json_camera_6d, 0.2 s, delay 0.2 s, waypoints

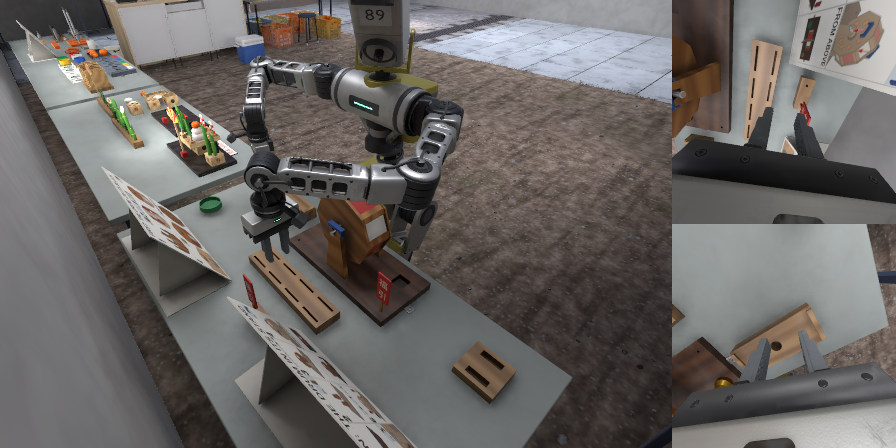R -252 -183 1258, 2 78 63, -36 -58 73, 40. L -131 62 806, 2 77 64, -77 43 -48, 31. Base. Camera 800, -1 -78 -63
{"right": {"position": [-0.252, -0.183, 1.258], "rotation": [-0.933, 0.238, -0.270, -0.359, -0.583, 0.729], "gripper": 0.040}, "left": {"position": [-0.131, 0.062, 0.806], "rotation": [0.643, 0.482, -0.595, -0.766, 0.426, -0.482], "gripper": 0.031}, "base": [0.000, 0.000, 0.000]}

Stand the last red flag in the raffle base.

{"right": {"position": [-0.252, -0.183, 1.258], "rotation": [-0.933, 0.237, -0.269, -0.359, -0.584, 0.729], "gripper": 0.040}, "left": {"position": [-0.207, 0.079, 0.820], "rotation": [0.643, 0.486, -0.592, -0.766, 0.422, -0.485], "gripper": 0.031}, "base": [0.000, 0.000, 0.001]}
